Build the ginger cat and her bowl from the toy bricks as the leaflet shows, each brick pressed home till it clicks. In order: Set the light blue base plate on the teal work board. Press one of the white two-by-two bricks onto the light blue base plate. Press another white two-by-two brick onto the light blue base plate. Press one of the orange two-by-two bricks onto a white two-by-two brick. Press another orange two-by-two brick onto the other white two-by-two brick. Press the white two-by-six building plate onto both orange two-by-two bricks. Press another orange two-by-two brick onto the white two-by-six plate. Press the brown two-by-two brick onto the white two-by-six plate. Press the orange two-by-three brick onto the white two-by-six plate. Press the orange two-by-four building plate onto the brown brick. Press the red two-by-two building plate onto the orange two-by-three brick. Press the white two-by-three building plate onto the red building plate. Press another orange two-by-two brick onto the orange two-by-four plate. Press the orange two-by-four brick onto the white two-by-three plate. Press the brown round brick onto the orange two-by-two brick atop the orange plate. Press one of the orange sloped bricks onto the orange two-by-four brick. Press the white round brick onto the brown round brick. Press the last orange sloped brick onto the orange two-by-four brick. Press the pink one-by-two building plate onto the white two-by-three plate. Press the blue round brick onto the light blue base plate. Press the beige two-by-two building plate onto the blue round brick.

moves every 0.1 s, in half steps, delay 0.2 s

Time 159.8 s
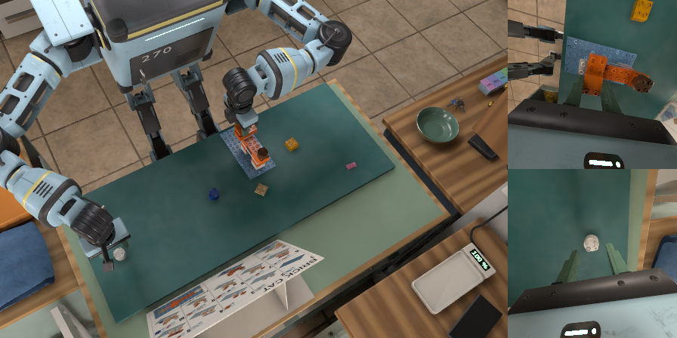C562 R416786336500600500416500446049e354723380 L502770429506600505553502415031e562720469

L502502500
L502506500
L500510500
L500516500
L500522500e500504500
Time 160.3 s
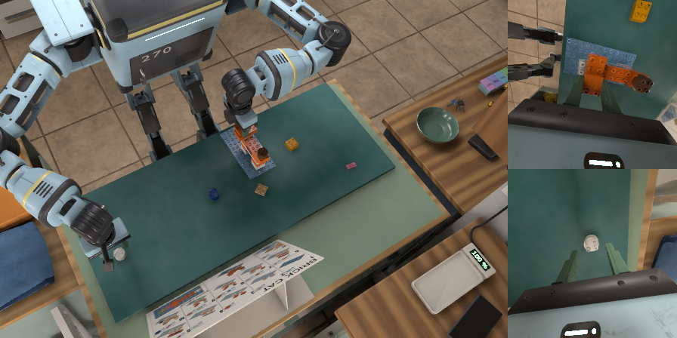C562 R416786337500600500416500446049e354723380 L502771429505600504553501415031e562721469

L502524502
L504528504
hold
hold
hold
hold
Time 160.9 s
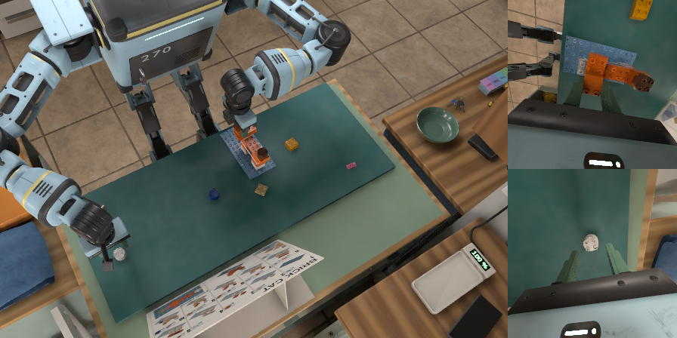C562 R415786337500600500416500446049e354723380 L501771428506600504553500415031e562720469

L504512504
L504498504
L504496504
hold
L500498500497500508500
L500500500495500514500
